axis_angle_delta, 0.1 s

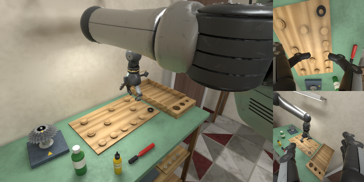R 512 -112 537, 51 81 -28, 85 -43 31, 126, tips 0 -75 145, 23 74 147, 0 74 147, -23 74 147. L 599 237 153, 0 0 -100, -96 -28 1, 44, tips 0 34 132, 23 -99 132, 0 -27 130, -23 -102 129. Base. Camera -116 427 603, 84 -24 -49, -27 -96 2

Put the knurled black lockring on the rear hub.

right position: 0.0 0.0 0.0; rotation: 0.72 -0.59 0.36 0.1
left position: 1.4 -4.9 -1.7; rotation: 0.18 -0.70 0.70 1.0; gripper: 3.6; thumb: 0.0 -0.5 -0.2; index: 0.0 -0.1 -0.2; middle: 0.0 0.8 -0.3; ring: 0.0 0.2 0.3
base: 0.0 0.0 0.0
